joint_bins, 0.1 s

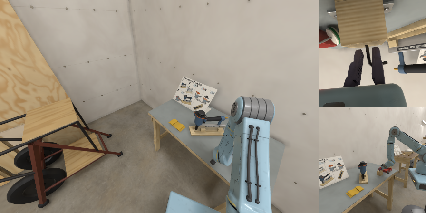R joints -3 49 -5 136 32 -58 21, 536 -63 879, 68 -27 -68, 36 93 -2, 18. Torso joints 583. Camera 20 214 1582, 73 27 -63, 34 -94 0

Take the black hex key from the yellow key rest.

136 125 130 126 104 142 119 64 128
